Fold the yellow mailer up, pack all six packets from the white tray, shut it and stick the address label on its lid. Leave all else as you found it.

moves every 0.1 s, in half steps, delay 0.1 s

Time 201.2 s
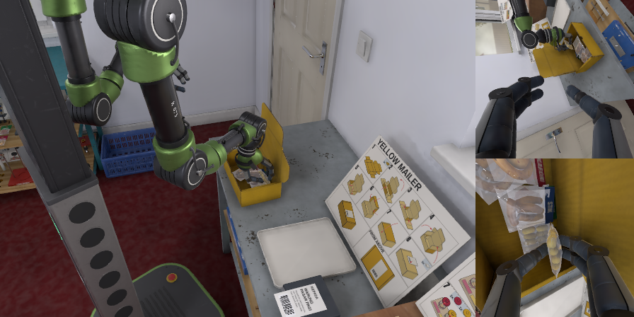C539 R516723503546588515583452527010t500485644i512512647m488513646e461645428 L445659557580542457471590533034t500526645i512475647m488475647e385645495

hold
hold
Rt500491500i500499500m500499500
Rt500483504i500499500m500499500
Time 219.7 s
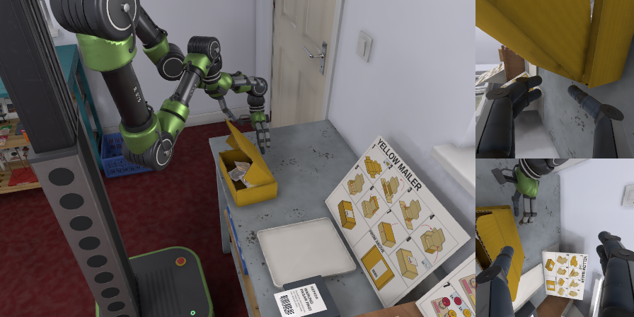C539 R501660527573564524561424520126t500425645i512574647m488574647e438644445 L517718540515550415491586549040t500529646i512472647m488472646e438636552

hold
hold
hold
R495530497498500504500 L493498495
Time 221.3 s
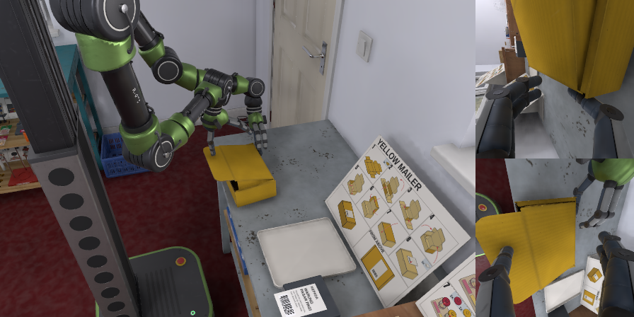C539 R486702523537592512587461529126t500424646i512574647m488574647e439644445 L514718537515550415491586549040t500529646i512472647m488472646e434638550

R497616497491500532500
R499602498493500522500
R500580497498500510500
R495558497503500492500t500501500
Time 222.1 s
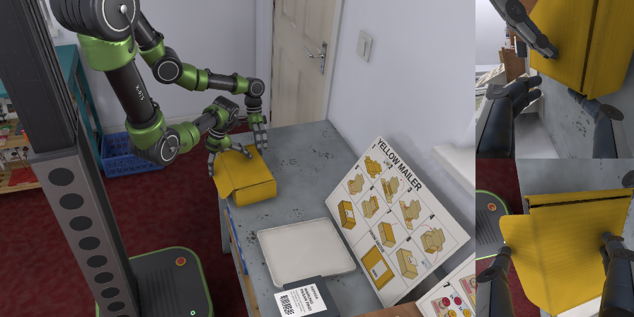C539 R485724522537592512588462529126t500422644i512578645m488578645e440644447 L514718537515550415491586549040t500529646i512472647m488472646e434638550

Rt500505502i500493503
Ri500496502m500496502
Ri500496502
Rt500504502
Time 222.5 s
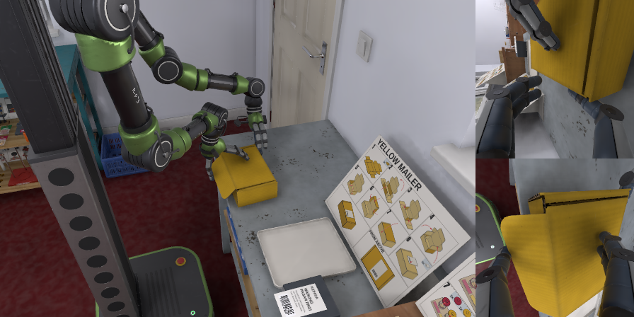C539 R484726522544589514584454527126t500424645i512575646m488574646e438644444 L515718537515550415491586549041t500530646i512472647m488472646e434638550

Rt500504502
Ri500494501m500494501 Lt500499500
R500492497498500504500t500502501i500487500m500487500
R502482496498500510500i500488500m500488500
R500478494496500511500i500488500m500488500
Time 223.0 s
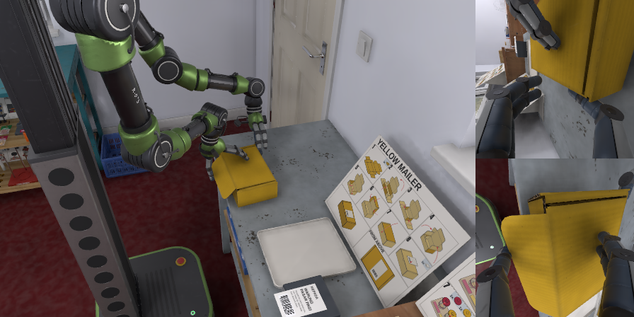C539 R484725522544589514585454528126t500423645i512569646m488569646e438644444 L515718537515550415491586549041t500530646i512472647m488472646e434638550

R499476496498500510500t500503501i500487500m500487500
R497474497i500487500m500487500 Lt500498499
R499474498i500486501m500487501
R499476498t500504502i500486501m500486501
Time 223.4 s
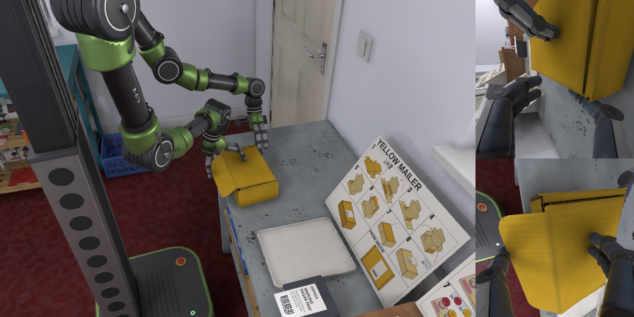C539 R484722521539591513587459528118t500421644i512556646m488556646e438644444 L515718538515550415491586549041t500530646i512472647m488472646e434638550

R500476500i500486501m500486501 Lt500498500
R500478500500500497500i500488500m500488500
R501478502502500496500i500488500m500488500
R503478500502500493500t500511505i500498500m500498500 Lt500497500
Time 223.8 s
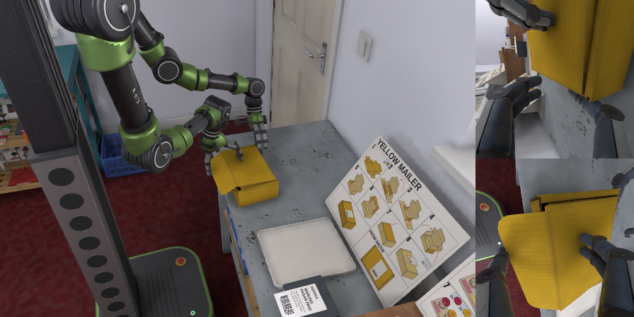C539 R483719521539591513587459528106t500420643i512543647m488543647e438645443 L515718538515550415491586549040t500530645i512472647m488472646e434638550

R504478502503500492500t500512505
R505480503504500489500
R508480503505500488500
R508482503505500485500t500508503i500499500m500499500
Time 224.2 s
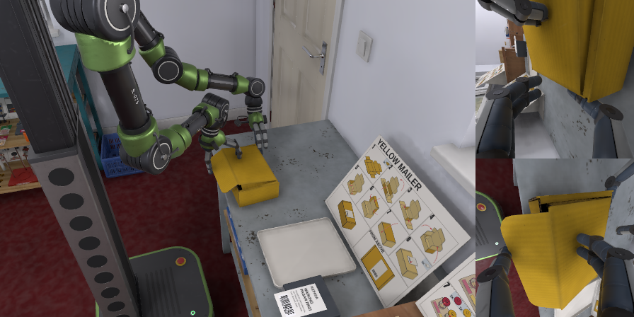C539 R484717521542590514585456528100t500425645i512542647m488542647e437645442 L515718538516550415491586550039t500529646i512472647m488472646e434637550

R508482503505500485500t500509503
R510484505505500485500t500510504i500498500m500498500 Lt500499500
R511484504504502486500t500510504i500498500m500498500
R512482505505502488500t500514503i500494499m500494499
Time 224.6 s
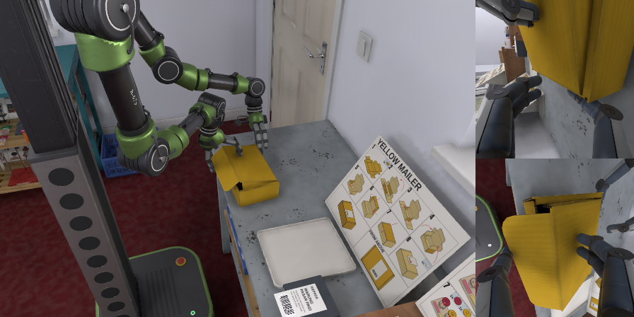C539 R485715521548586516582450527097t500427646i512541647m488541647e436645440 L515718538516550415491586550040t500529646i512472647m488472646e434637550

R514482504t500513502i500494499m500494499
R515484505t500513501i500493499m500494499 Lt500499499
R515486505t500513501i500492499m500493499
R511490504502500499500t500513501i500491499m500491499
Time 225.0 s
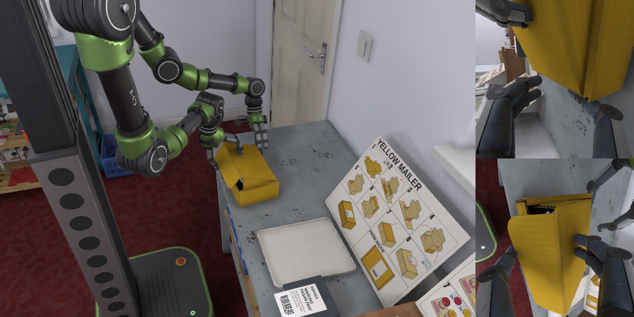C539 R487713522551584517580446526083t500436647i512537646m488537646e436645440 L515718538516550415491586550041t500530646i512472647m488472646e434637550

Rt500514501i500490499m500490499
R504496502t500514501i500489499m500489499
Rt500515501i500488499m500488499 Lt500496499
Rt500515501i500487499m500487499
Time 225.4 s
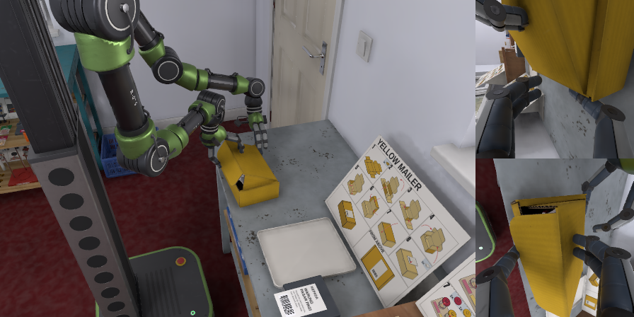C539 R488712522552584517580445526077t500440647i512534646m488535646e436645440 L515718538515550415491586549042t500531645i512472647m488472646e434637550

R499500498500500500500t500516501i500487498m500486498 L499498498500500500500
Lt500496500
Rt500517501i500485498m500485498 Lt500496500
Lt500496500
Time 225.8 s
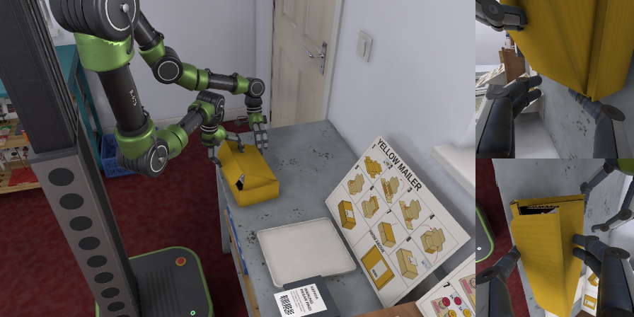C539 R488712522553583517579444526076t500442647i512534646m488534646e436645440 L515718538516550415491586549040t500529645i512472647m488472646e434637550

Rt500518501i500483497m500483497
Rt500519501
R503498500498500507500t500520501i500482497m500482497 Lt500498500
R510494502496502511500t500521501i500481496m500481496
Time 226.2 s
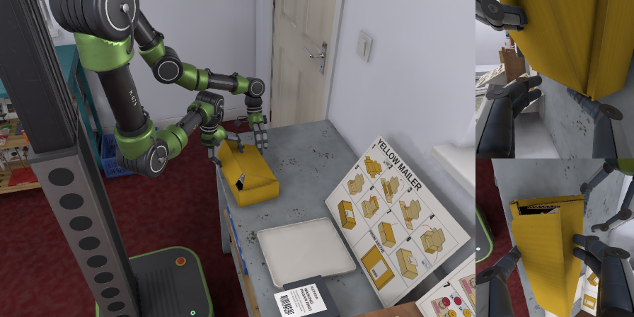C539 R488712522553583518579444526075t500443647i512534646m488535646e436645439 L515718538515550415491586550038t500528645i512472647m488472646e434637550

R514494504498502510500 Lt500499500
R517496504498502504500t500523501i500480496m500480496
R518502505498500507500
R521504506495500512500t500525500m500481497 Lt500499500
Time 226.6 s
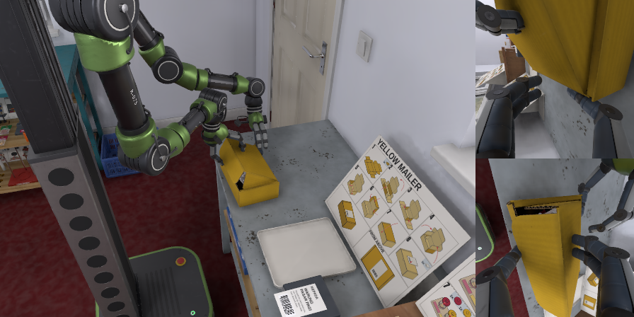C539 R490710523552584517579445526071t500444647i512532645m488532645e437645441 L515718538516550415492586550039t500528646i512472647m488472646e434637550

R520506504495500515500
R515508502495500515500t500526499i500481497m500482497
Rt500528499i500482497
Lt500498499
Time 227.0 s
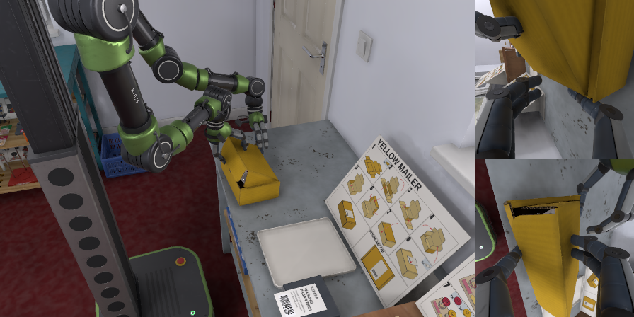C539 R492710524549586516581448527069t500444647i512530644m488531643e438644444 L516717538516550415492586550040t500529646i512472647m488472646e435637550

hold
hold
R500504497 L506502500
R499498496t500523500i500486499m500486499 L515502505
R497498497t500519501i500489500m500489500 L518502505
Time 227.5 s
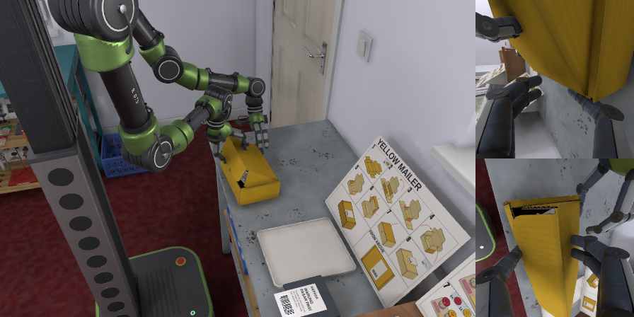C539 R492709524549586516581448527069t500445647i512531644m488531644e438644444 L516718538516550415492586550039t500529645i512472647m488472646e436636551

Rt500514501i500490500m500490500
R497502497t500511501i500490499m500490499 Lt500501500
Rt500510501
Rt500509501
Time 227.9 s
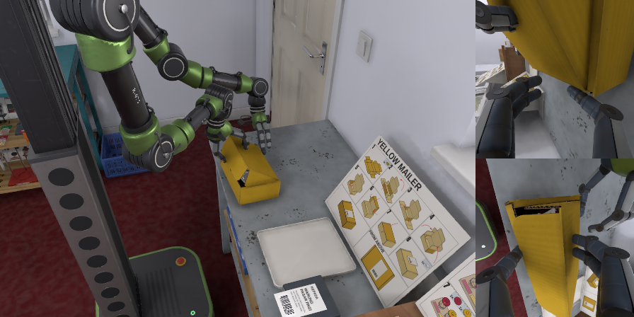C539 R492709524548586516582450527072t500444647i512533646m488533645e439644444 L518718539515550415491587549039t500528645i512472647m488472646e438635552

Rt500509501i500490499m500490499
Rt500509501i500491499m500491499
R500502497t500509501
L499498498
Rt500509501i500492499m500492499
L499498498
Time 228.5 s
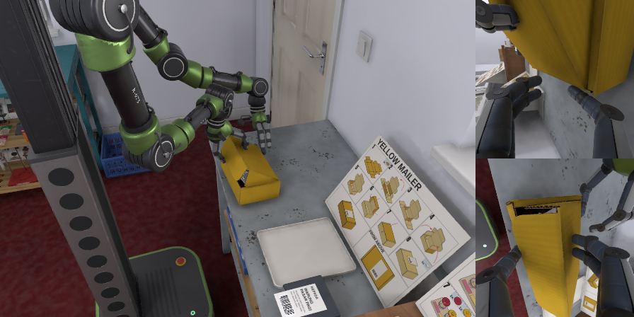C539 R491709524547587515582450527073t500443647i512533646m488533645e439644444 L518718539515550415491586549040t500529645i512472647m488472646e438635552

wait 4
L500500500
hold
hold
L500500500
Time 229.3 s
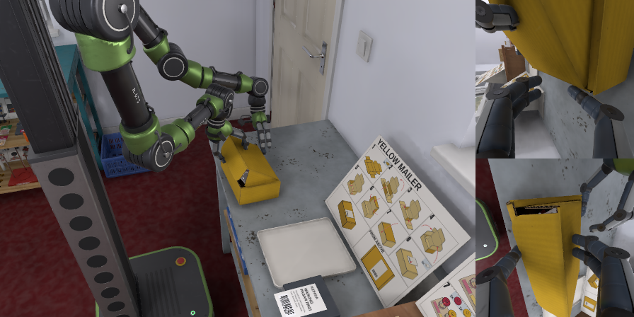C539 R491709524547587515583451527073t500443647i512533646m488533645e439644444 L518718539515550415491587549040t500529645i512472647m488472646e438635552

hold
hold
hold
R490496495500500500500t500507501i500494499m500494499
R479488492502500499500t500502500i500498500m500498500
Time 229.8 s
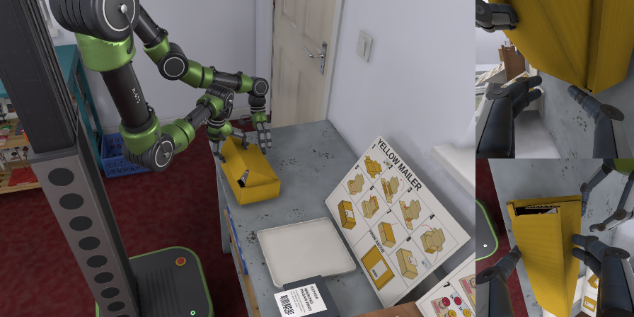C539 R491709524547587515582450527074t500443647i512533646m488534645e439644444 L518718539515550415491587549040t500529645i512472647m488472646e439635552

R468474488500500497500t500499500i500501500m500501500
R461458486502502496500t500498500i500502500m500502500
R461440486502500493500
R464428486503500492500
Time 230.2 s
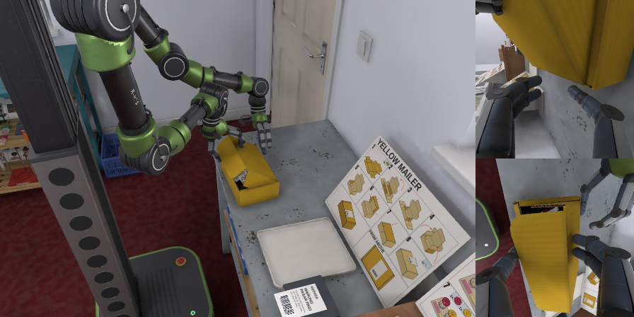C539 R486704522549586516582449527077t500441647i512535646m488535645e436645440 L518718539515550415491587549040t500529645i512472647m488472646e439635552

R472420490504500489500i500507501m500507501
R483416493505500488500t500501499i500514501m500514501
R495418497504500486500t500502499
R503426500504500489500i500509500
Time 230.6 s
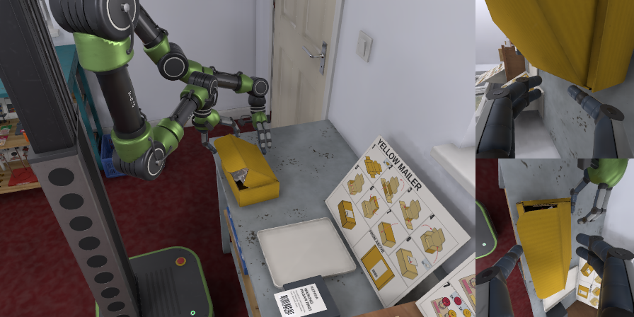C539 R483691521554582518578443526088t500441646i512546647m488546647e434645436 L518718539515550415491587549040t500529645i512472647m488472646e439635552

R506448500502500490500
Rt500503500
Rt500504500m500501500
Rt500506500
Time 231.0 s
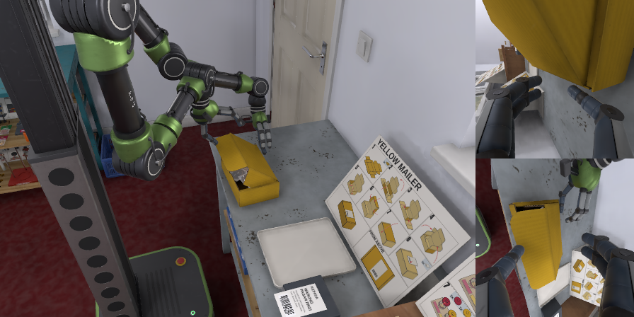C539 R484685521557580519576440525088t500444646i512549647m488549646e434645436 L518718539515550415491587549040t500529645i512472647m488472646e439635552

hold
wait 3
R498498501
hold
R498500501
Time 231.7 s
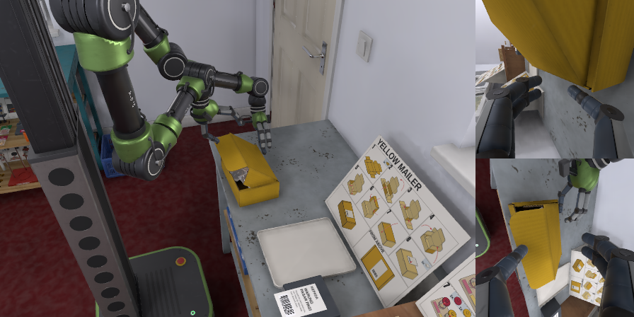C539 R484685521557580519576440525084t500448646i512549647m488549646e434645436 L518718539515550415491586549040t500529645i512472647m488472646e439635552

hold
hold
hold
R511498506498500507500t500496500i500505500m500505500 L495498497
R522496516496500511500t500488500i500513500m500513500 L493498495
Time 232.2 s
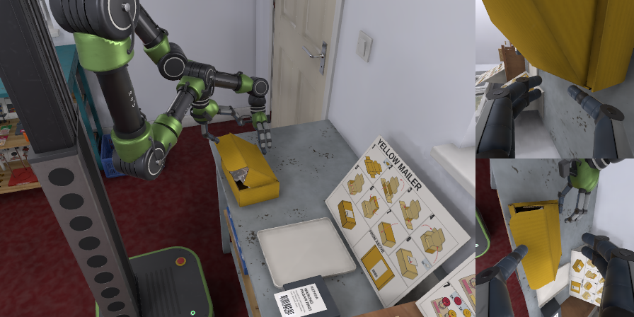C539 R484685522557580519576440525084t500448646i512549647m488550646e434645437 L518718539515550415491586549040t500529645i512472647m488472646e439635552

R532496525496498517500t500480500i500520500m500521500 L489500494
R535498525495498518500i500516501m500520500 L489500494
R530514522496498517500t500489500i500511500
R522528513496500514500t500494500i500507500
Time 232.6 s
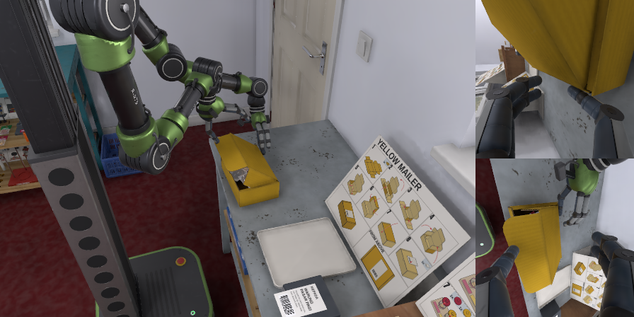C539 R489685525550585517580447527124t500429646i512569647m488571647e439644445 L517718538515550415491586549040t500529645i512472647m488472646e437636551

R512536505496500511500
R510532502497500508500
R510526502498500507500
R513524502498500507500
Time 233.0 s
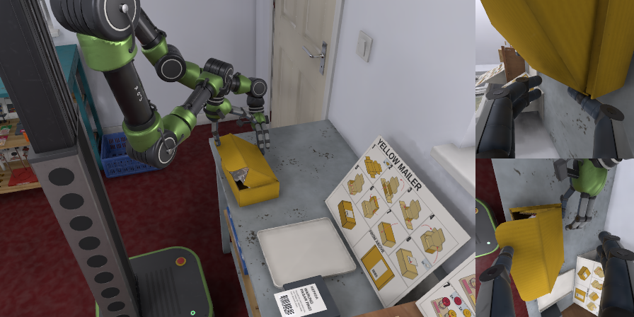C539 R491690527545588515583452528126t500425646i512575647m488574647e441644448 L517718538515550415491586549040t500529645i512472647m488472646e436636551

R515522502
R517522504497500505500t500501500
R517520504
R518520505t500502500
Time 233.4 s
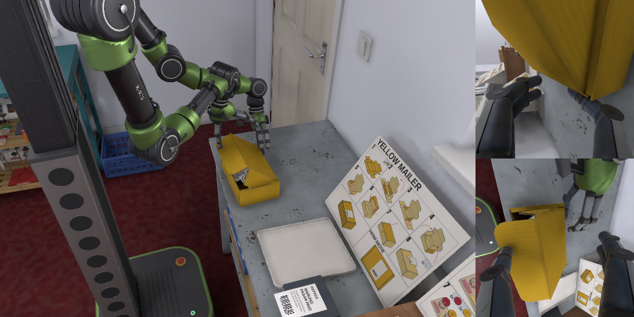C539 R494694527542590514585456529126t500424645i512575647m488574647e443643450 L517718538515550415491587549040t500529645i512472647m488472646e437636551

R520520504 Lt500501501
R520518504
R518518505502500499500t500504502
R515516505t500505502
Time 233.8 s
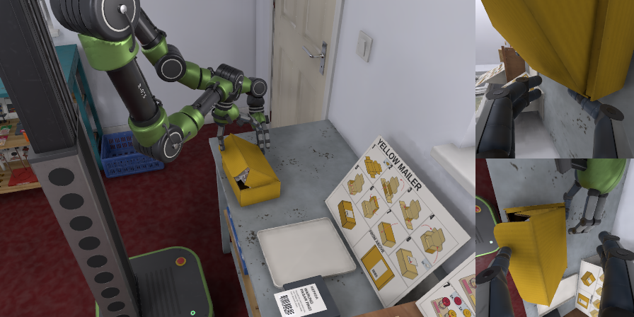C539 R496697528541590513585457529126t500422644i512575647m488574647e444642452 L517718538516550415491586549040t500529646i512472647m488472646e437636551

R511512504
Rt500506503
Rt500506503
Rt500506503
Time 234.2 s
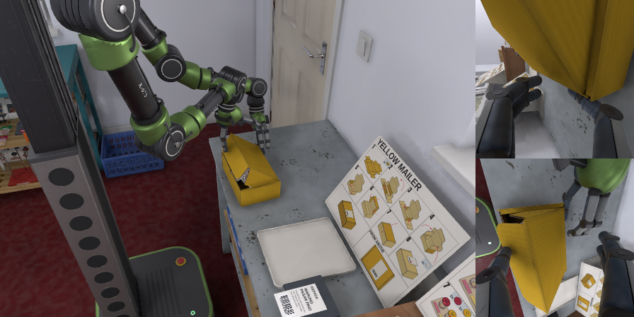C539 R498698529541590514585457529126t500423644i512575647m488574647e445642453 L517718538516550415491586550040t500529646i512472647m488472646e437636551

Rt500507503
hold
hold
Rt500506502
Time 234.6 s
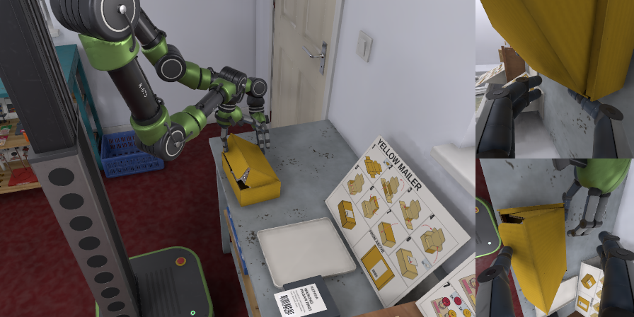C539 R498699529541590514585457529126t500424645i512575647m488574647e445642453 L517718538516550415492586550040t500529646i512472647m488472646e437636551

Lt500500499
R503500497502502499500
R506504495502510499500
R511508491502518499500
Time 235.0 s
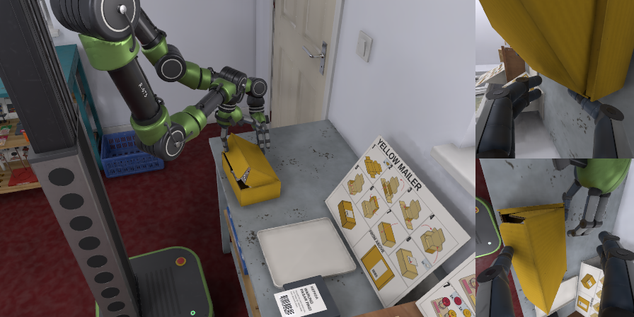C539 R498699529541590514586457529126t500426646i512575647m488574647e445642453 L517718538516550415492586550040t500529645i512472647m488472646e437636551

R512510489502522496500
R514512488502526493500
R511514488501526492500
R508516488501526492500t500504502 Lt500500501
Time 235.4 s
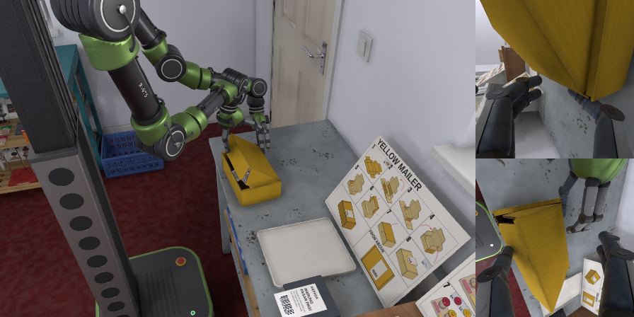C539 R500700527543590509588456519126t500426646i512575647m488574647e445642452 L517718538516550415492586550040t500529645i512472647m488472646e437636551

R504520486501526492500
R501524486502526493500
R497526484502528493500
R495526483502528496500
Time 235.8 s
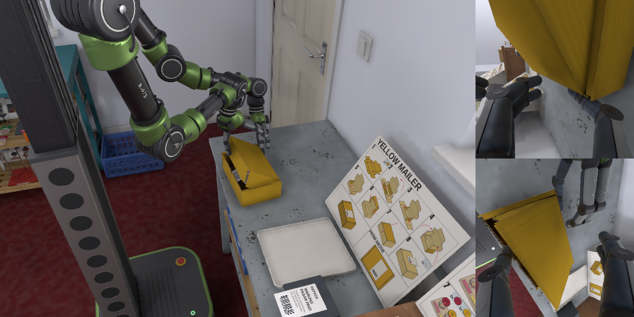C539 R501703526547588503588453507126t500425646i512575647m488574647e444643451 L517718538516550415492586550040t500529646i512472647m488472646e437636551

R494526484500528497500
R494524484500524497500
R495518488
hold
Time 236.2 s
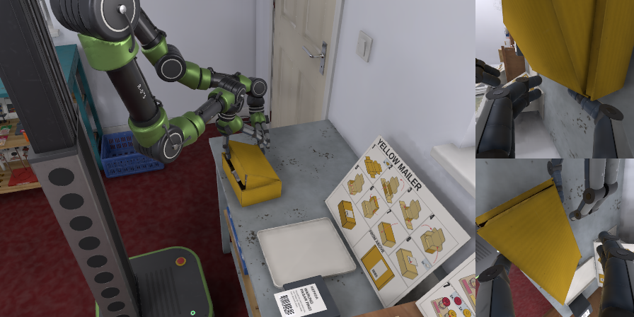C539 R500707523548588496588452494126t500425646i512575647m488574647e444643451 L517718538516550415492586550040t500529646i512472647m488472646e437636551

hold
hold
hold
R500504497t500504501
R497506497
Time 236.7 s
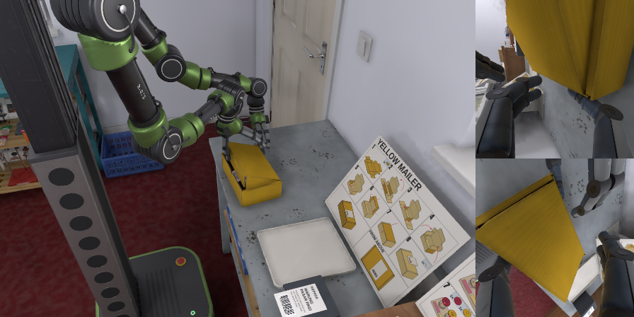C539 R500708523548588496587452493126t500425646i512575647m488574647e443643450 L517718538516550415492586550040t500529646i512472647m488472646e437636551

R492506494
R482504492
R472500487t500503502 Lt500500499
R459498483500498500500
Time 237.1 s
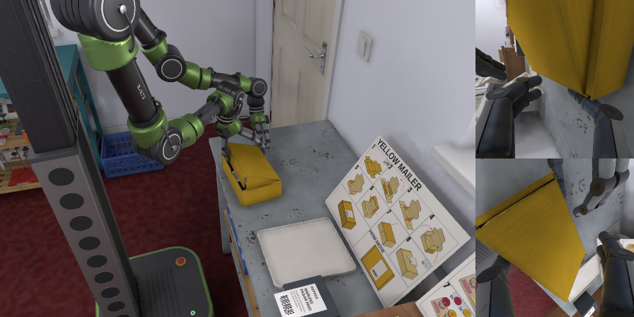C539 R499709522548588496587452493126t500426646i512575647m488574647e442643449 L517718538516550415492586550040t500529646i512472647m488472646e437636551

R435498472501488504500t500502501
R413504459501474510500t500501500
R405512453500464516500t500498499
R414522453500462518500t500497499 Lt500500501
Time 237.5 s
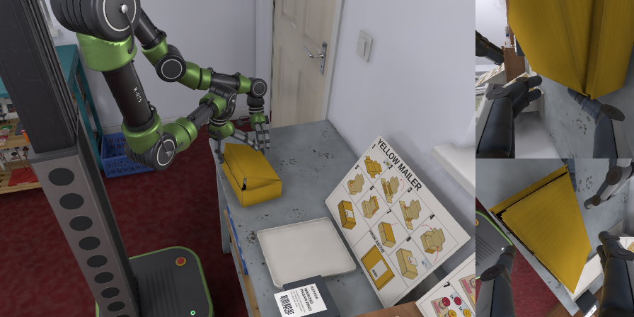C539 R489709518546589499589454499126t500428647i512575647m488574647e437645441 L517718538515550415491587549040t500529645i512472647m488472646e436636551

R436528463499468517500t500497499
R455532473499478517500 Lt500500501
R471534483498486513500
R478536487498494510500
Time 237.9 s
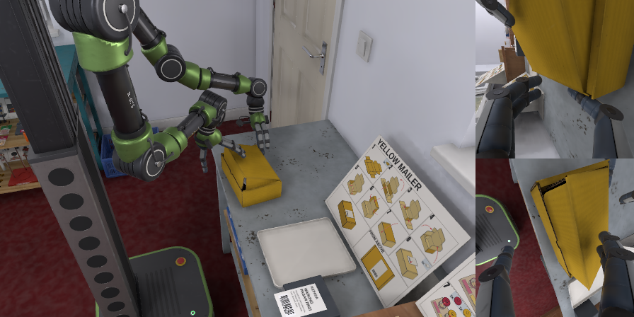C539 R479713513537593506592462514126t500425646i512575647m488574647e434645436 L517718538515550415491586549040t500529646i512472647m488472646e437636551

R482538492498498507500
R483540493498500507500i500499500
R486536493499500508500m500498501
R490532495i500498500
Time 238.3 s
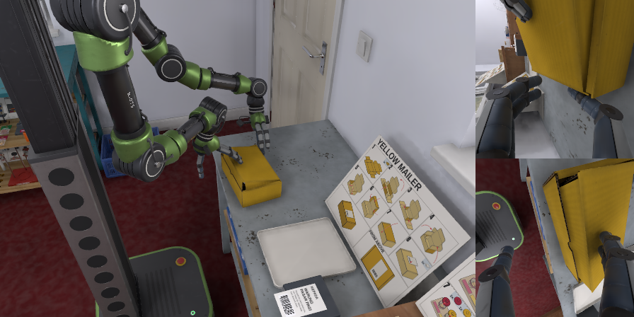C539 R476719511533594505593466516126t500425646i512575646m488576646e434645436 L517718538515550415491586549040t500529646i512472647m488472646e437636551

R492530497500500506500m500497501
R496526498i500497500
R496520498i500497501m500496501
hold
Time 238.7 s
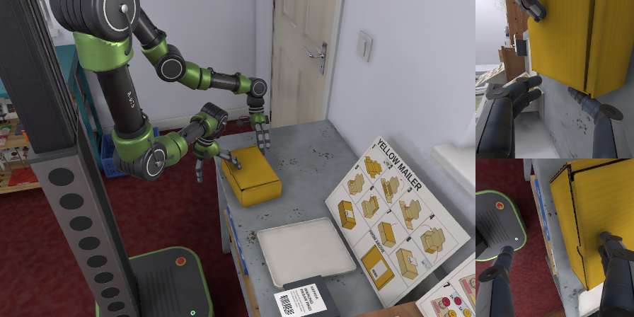C539 R475724511531595505594469516126t500425646i512575646m488575646e435645437 L517718538515550415491586549040t500529646i512472647m488472646e437636551

hold
hold
Rm500496502
Ri500497502
R499498498t500504500i500493501m500493501 L500494500
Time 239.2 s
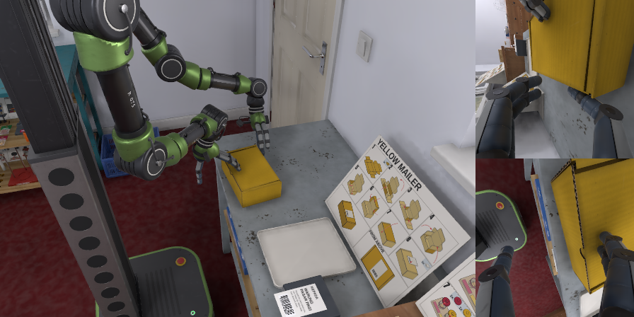C539 R475725511531595505594469516126t500425646i512575646m488575646e435645437 L517718538515550415491586549040t500529646i512472647m488472646e437636551

R499484496t500512500i500486501m500487501 L509478511
R498466489i500488500m500488500 L516460524
R501434467t500510499i500488500m500488500 L511450530507494502500
R509408441503500500500t500510499i500489499m500490499 L495446531514488504500
